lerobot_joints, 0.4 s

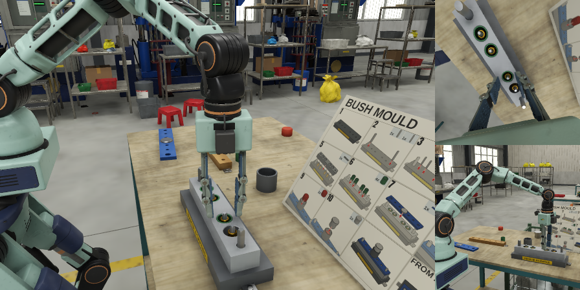R joints 9 50 -52 84 41 66 38, 461 -372 98, 1 -1 -100, 97 -26 1, 42. Torso joints 353. Base. Camera 289 -852 431, 29 88 -38, 95 -32 -1
{"j1.pos": 8.7, "j2.pos": 49.9, "j3.pos": -52.2, "j4.pos": 83.8, "j5.pos": 41.2, "j6.pos": 65.8, "j7.pos": 37.6, "grip.pos": 31, "t1.pos": 352.6, "forward.pos": 0.0, "left.pos": 0.0, "turn_left.pos": 0.0}

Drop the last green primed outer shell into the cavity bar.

{"j1.pos": 0.0, "j2.pos": 47.0, "j3.pos": -55.0, "j4.pos": 85.1, "j5.pos": 39.9, "j6.pos": 68.1, "j7.pos": 44.1, "grip.pos": 38, "t1.pos": 351.9, "forward.pos": -0.1, "left.pos": -0.2, "turn_left.pos": 0.0}
